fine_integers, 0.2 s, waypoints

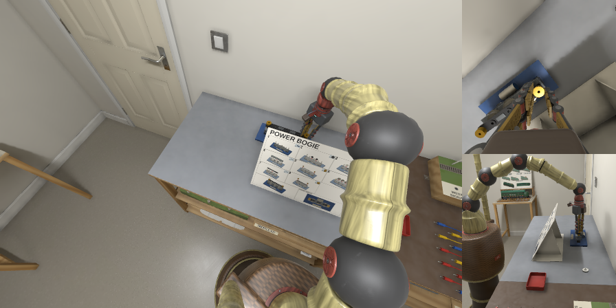R 680 340 115, 0 0 -100, -27 -96 0, 24. Base. Camera 29 241 885, 36 33 -87, 68 -73 0
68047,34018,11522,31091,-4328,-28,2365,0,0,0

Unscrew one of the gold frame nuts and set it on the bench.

68040,33991,11505,31172,3592,-39,1504,-3,4,1
